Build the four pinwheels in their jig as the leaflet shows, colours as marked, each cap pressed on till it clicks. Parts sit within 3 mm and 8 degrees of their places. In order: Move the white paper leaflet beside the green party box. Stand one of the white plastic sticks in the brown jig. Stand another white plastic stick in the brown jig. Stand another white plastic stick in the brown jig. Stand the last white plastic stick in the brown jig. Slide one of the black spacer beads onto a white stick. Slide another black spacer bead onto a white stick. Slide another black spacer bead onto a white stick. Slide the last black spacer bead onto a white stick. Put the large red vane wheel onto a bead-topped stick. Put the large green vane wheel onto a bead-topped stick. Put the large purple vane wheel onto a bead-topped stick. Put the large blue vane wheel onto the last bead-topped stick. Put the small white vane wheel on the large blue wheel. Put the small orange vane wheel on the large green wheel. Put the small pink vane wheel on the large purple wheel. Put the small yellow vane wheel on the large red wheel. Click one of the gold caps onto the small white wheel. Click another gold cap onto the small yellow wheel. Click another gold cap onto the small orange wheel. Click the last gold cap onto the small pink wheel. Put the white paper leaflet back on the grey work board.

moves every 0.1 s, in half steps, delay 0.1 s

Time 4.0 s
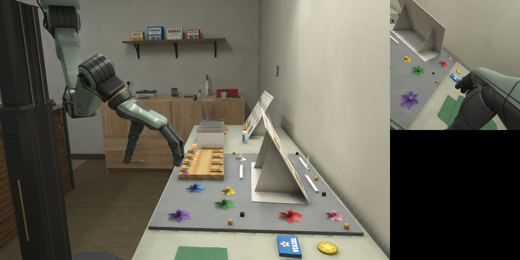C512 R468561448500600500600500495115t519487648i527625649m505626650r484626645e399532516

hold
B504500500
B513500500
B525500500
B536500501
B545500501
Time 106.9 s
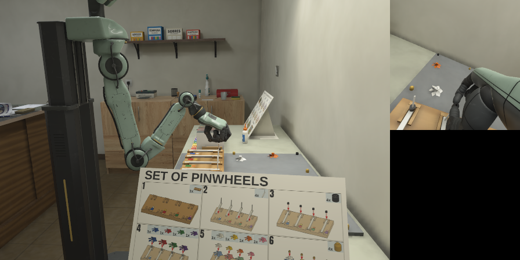C512 R525594603511598519596494473001t522541628i525568630m508554575r486552568e430602580

R500510500
R500510500
R500512500
R500510500
R500510500
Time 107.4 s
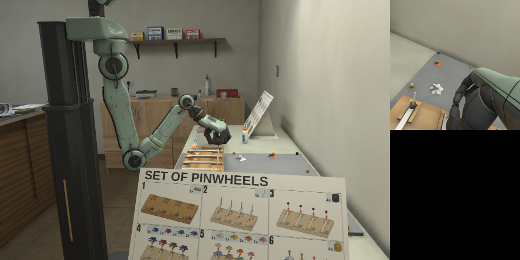C512 R524597603511598519596494473001t522541628i525568630m508554576r486552568e428603579

R500510500
R500510500
R500510500
R500510500
R500510500
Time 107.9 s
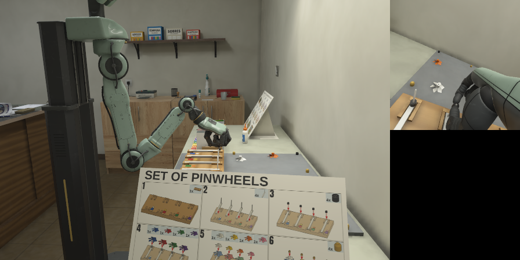C512 R524600603511598519596494473001t522541628i525568630m508554576r486552568e425603578

R500510500
R500510500t503508496
R500510500
R500510500
R500510500
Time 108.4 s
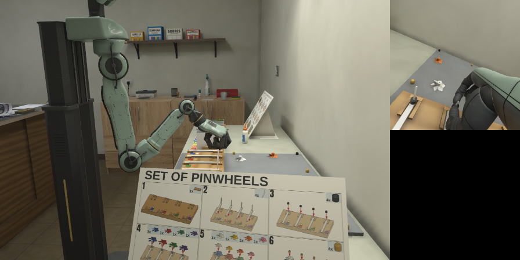C512 R524603603511598519596494473001t523541628i525568630m508554575r486552568e423603578

R500510500
R500510500
R500510500
R500510500
R500510500
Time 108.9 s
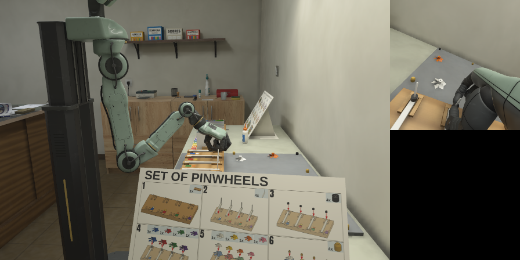C512 R524606603511598519596494473001t524541628i525568630m508554575r486552568e421603577

R500510500
R500510500
R500510500
R500510500
R500510500
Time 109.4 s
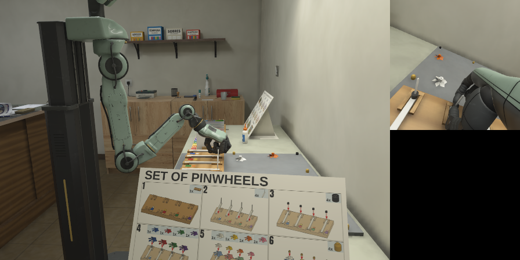C512 R524608603511598519596494473001t524541628i525568630m508554575r486552568e420604576

R500508500
hold
hold
hold
Rt501504498i500496498
R500500500500498500500t500499500i500499500
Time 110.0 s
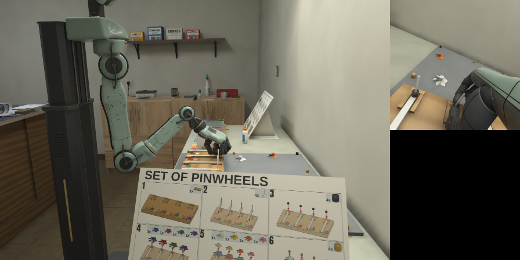C512 R524610603511598519596494473001t524541628i525568630m508554575r486552568e418604576

Ri500501500
R500500500500500500500
R500500500500502500500t500499500i500501500
R499498502i500501500
R500490500t500495501i499505500m500500501r500500501
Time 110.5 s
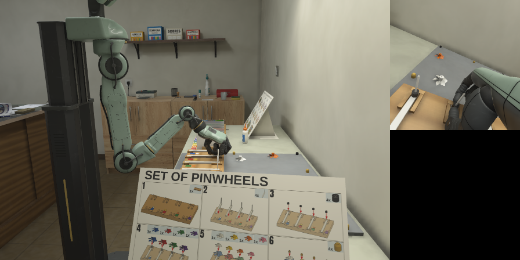C512 R524610603511598519596494473004t524538629i525570631m508554575r486552568e418604576

R499480497t500493500i499509499m500499506r500498505
R499466488t499495500m500498509r500497508
R499454477500502500500t499499500i499504500m500499510r500497508
R500446453500506500500t499502500m500500507r500499506
R505444432500508500500m500501505r500500504
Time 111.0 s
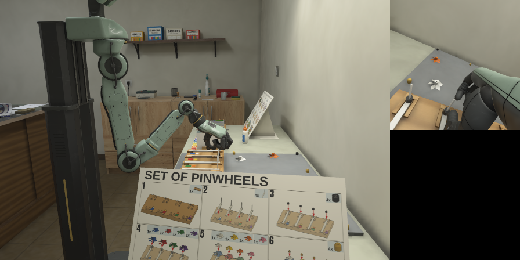C512 R524601599512598519596494472013t523533629i524578630m508552585r486549576e422603577

R517454421500510500500
R535468417498514499500
R554484416498516499500m500500501
R566496415500516500500
R569506414501516498500
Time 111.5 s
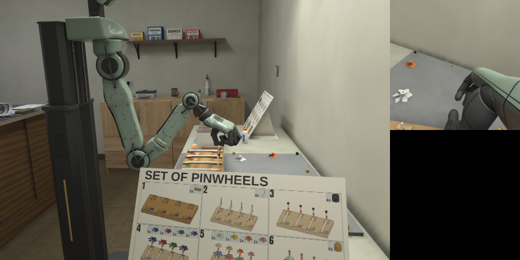C512 R533592577515597517592493461012t523535629i524578630m508553589r486549579e434602575

R569514414499516497500
R569520414499516497500
R568522416499518497500
R571522418499518497500
R575520420498516499500
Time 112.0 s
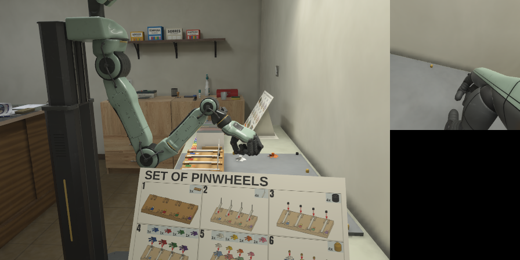C512 R552596553518597516585493448012t522535629i524578630m508553589r486549579e447598569

R578518422498516499500
R582514424498516499500
R583514426496516498500
R584512427496518498500
R585514430498518499500
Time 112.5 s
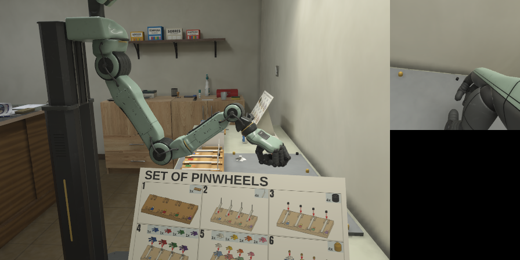C512 R574601531519597513577494436012t522535629i524578630m508553589r486549579e463590561

R584512432498518499500
R579514433496516498500
R576512439496516498500
R570512445498514499500
R563512450496512498500
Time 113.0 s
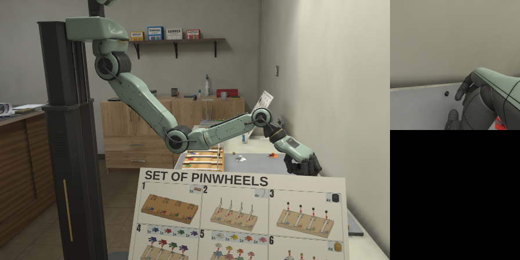C512 R596604513519598510566495425012t522535629i524578630m508553589r486549579e481576553

R553514460497512496500
R543514471499510497500
R529514484
R517512493
R509510500498502499500
